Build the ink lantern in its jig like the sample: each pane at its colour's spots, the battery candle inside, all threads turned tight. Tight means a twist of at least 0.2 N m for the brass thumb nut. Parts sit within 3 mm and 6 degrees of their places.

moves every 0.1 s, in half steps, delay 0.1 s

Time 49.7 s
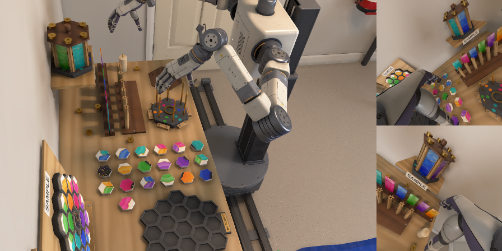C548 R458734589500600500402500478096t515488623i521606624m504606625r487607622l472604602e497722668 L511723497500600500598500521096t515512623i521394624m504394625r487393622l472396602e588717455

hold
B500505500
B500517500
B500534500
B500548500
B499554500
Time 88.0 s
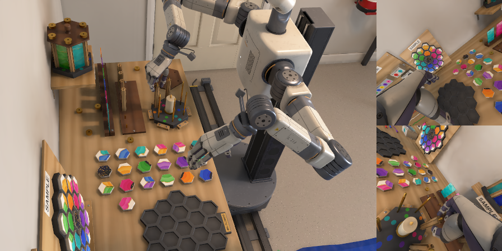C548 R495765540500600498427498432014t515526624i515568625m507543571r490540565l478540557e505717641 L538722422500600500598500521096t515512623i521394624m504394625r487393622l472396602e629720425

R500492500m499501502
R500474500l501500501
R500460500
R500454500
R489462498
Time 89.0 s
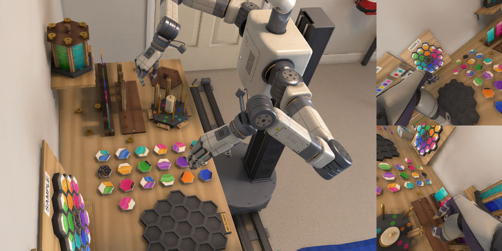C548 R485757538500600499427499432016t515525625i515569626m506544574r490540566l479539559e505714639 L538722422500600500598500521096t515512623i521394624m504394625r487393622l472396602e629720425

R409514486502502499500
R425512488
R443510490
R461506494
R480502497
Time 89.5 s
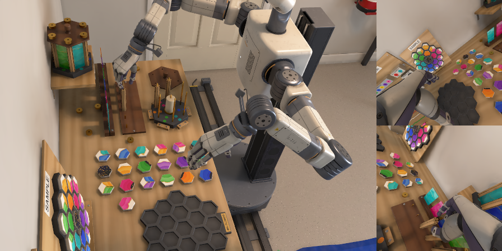C548 R463760534501600500427501432016t515525625i515569626m506544574r490540566l479539560e503717632 L538723422500600500598500521096t515512623i521394624m504394625r487393622l472396602e629720425

R491500499
hold
hold
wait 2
R500512500
R498526501t500501500i499498500e500504500
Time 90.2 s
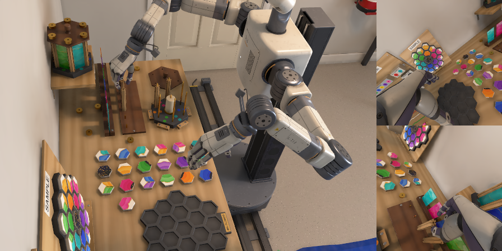C548 R461760534500600500426500432016t515525625i515569626m506544574r490540566l479539560e503717630 L538722422500600500598500521096t515512623i521394624m504394625r487393622l472396602e629720425

R498536501
R498536501t500502500
R500528500
R501522502
R501510502
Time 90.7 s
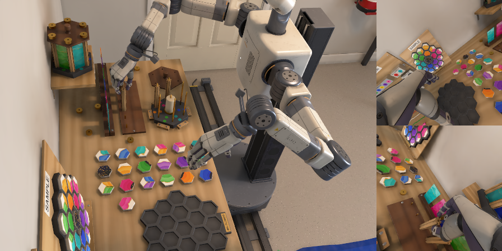C548 R461768534500600500426500432013t515527625i515567626m506544574r490540566l479539560e503720631 L538722422500600500598500521096t515512623i521394624m504394625r487393622l472396602e629721425

hold
hold
Rt500506500i501493500
hold
Ri501492500
Rt500502499i500496499
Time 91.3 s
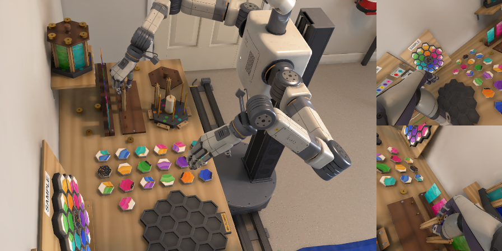C548 R461769534500600500426500432007t515531625i516563626m506544574r490540566l479539560e503721631 L538722422500600500598500521096t515512623i521394624m504394625r487393622l472396602e629721425

Rt501507497i501492497r500500499l500501499
Rt501513496i502487496m500500497r500500497l501500497
R500498500t501517495i502485495
R500484500r500500497l501501497
R500466500m500500497r500500497l501500497
R504444500t502515496m500500497
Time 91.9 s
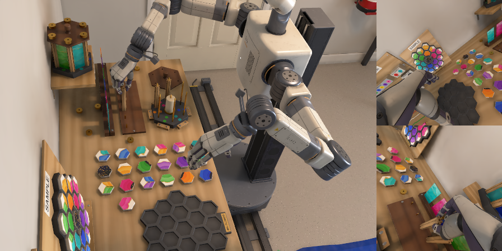C548 R461768534500600500426500432005t515532624i515561626m506544571r490540563l479539557e503720631 L538723422500600500598500521096t515512623i521394624m504394625r487393622l472396602e629721425

R512428504m500500497r500500497l500500498
R530414510m500500497r500500497l500500498
R550406517e511444522
R568406521m500500497r500501497l500501498
R578412524
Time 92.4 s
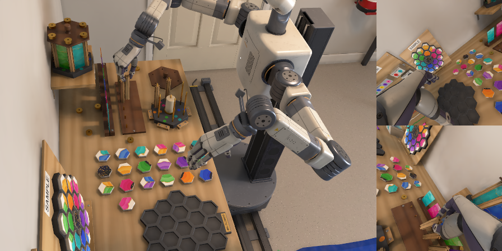C548 R467750536500600500426500432005t515532625i515561626m506544567r490540559l479539553e504712633 L537723422500600500598500521096t515512623i521394624m504394625r487393622l472396602e629721425

R586424523m500500497
R590430523
R598440520m500501498r499501499l500501499
R604452520e518458519
R613468514e516460513
